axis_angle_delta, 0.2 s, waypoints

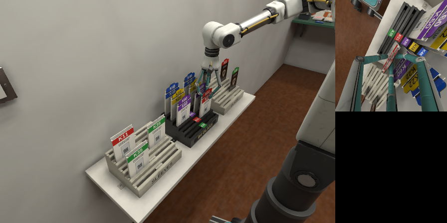R 452 -302 172, -1 0 -100, 100 1 -1, 20, tips 0 -17 199, 14 9 199, -14 8 199. Base. Camera 65 448 698, 51 -61 -60, -76 -65 0

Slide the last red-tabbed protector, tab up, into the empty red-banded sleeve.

position: 0.4 -1.6 7.6; rotation: -0.83 0.56 0.03 0.9; gripper: 2.0; thumb: 0.0 0.0 0.0; index: -0.1 0.0 0.0; middle: -0.1 0.1 0.0
base: 0.0 0.1 0.0
